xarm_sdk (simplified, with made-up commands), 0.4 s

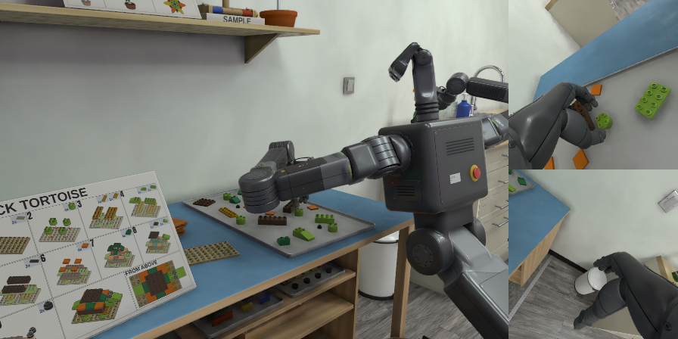R 321 -388 1003, 0 0 -100, 100 0 0, 96, tips 15 -12 123, 21 106 124, 4 106 125, -13 107 122, -28 104 102. L 426 176 794, 0 0 -100, -36 93 0, 44, tips 15 -17 125, 24 -76 125, 7 -76 125, -10 -40 66, -22 -39 59. Base. Camera -657 1149 1254, 79 -57 -23, -58 -81 0
right.set_servo_cartesian([320.6, -387.7, 1002.7, -180.0, -0.1, 90.0])
right.set_gripper_position(850)
right.move_thumb(14.9, -12.0, 123.1)
right.move_index(21.1, 105.6, 124.2)
right.move_middle(3.9, 106.3, 125.3)
right.move_ring(-12.5, 106.7, 121.6)
right.move_little(-28.2, 104.3, 102.2)
left.set_servo_cartesian([426.2, 176.0, 793.6, 179.9, 0.3, -158.8])
left.set_gripper_position(389)
left.move_thumb(15.1, -17.3, 124.7)
left.move_index(23.8, -76.2, 124.8)
left.move_middle(6.8, -76.4, 124.8)
left.move_ring(-9.7, -40.1, 66.3)
left.move_little(-21.6, -39.1, 59.2)
base.move(0.0, 0.0, 0.0)

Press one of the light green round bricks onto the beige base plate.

right.set_servo_cartesian([320.7, -387.8, 1002.7, -179.9, -0.1, 90.0])
left.set_servo_cartesian([427.9, 175.3, 778.2, 180.4, -0.1, -158.7])
left.set_gripper_position(388)
left.move_thumb(15.3, -17.4, 123.9)
left.move_index(23.7, -76.4, 124.9)
left.move_middle(6.8, -76.6, 124.8)
left.move_ring(-9.7, -40.2, 66.4)
left.move_little(-21.4, -39.1, 59.0)
base.move(0.0, 0.2, 0.0)
